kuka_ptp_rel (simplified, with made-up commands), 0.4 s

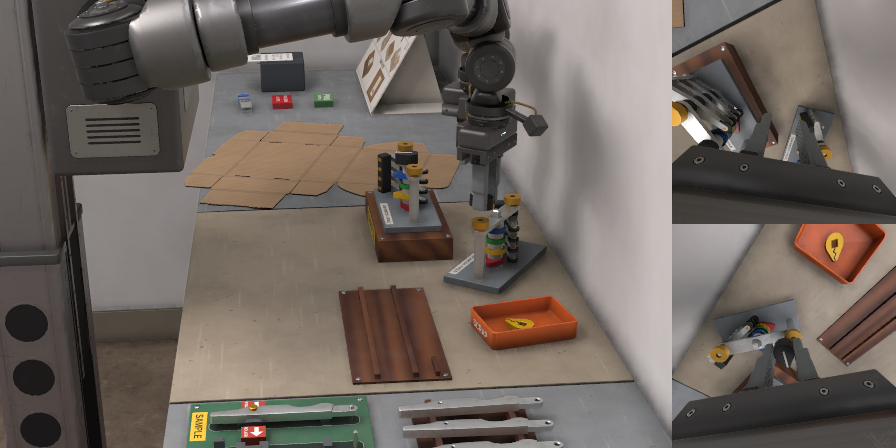R joints 101 -1 -114 74 -70 18 21, 567 -29 138, -1 0 -100, -58 -82 1, 26. L joints 107 13 -124 84 -61 19 37, 587 157 140, 1 0 -100, 83 -56 1, 35. Torso joints 742. Base. Camera 268 -1597 730, 4 93 -37, 100 -5 -2

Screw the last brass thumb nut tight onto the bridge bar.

R: PTP_REL {A1 -1.08, A2 -7.70, A3 -3.64, A4 -14.14, A5 0.34, A6 5.77, A7 -5.88}
R: GRIP(0.0)
L: PTP_REL {A1 2.74, A2 9.65, A3 -1.71, A4 10.06, A5 0.45, A6 -3.32, A7 -1.12}
SET_torso({t1 -1.0})
